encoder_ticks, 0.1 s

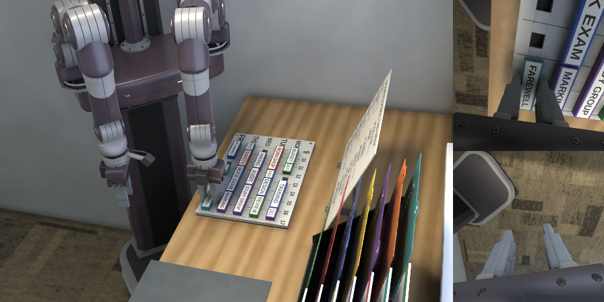R joints 0 43 22 125 0 -10 116, 317 -189 77, 0 0 -100, 90 -43 0, 42. L joints -27 55 24 99 2 2 -16, 362 32 16, 0 0 -100, 67 74 0, 24. Torso joints 811. Base. Camera 1584 -374 1106, -75 29 -59, 41 91 -8
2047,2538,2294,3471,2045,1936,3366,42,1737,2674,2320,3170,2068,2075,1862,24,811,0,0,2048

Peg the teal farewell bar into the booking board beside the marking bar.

2047,2538,2294,3471,2045,1936,3366,42,1738,2674,2320,3170,2069,2077,1861,35,811,0,0,2048
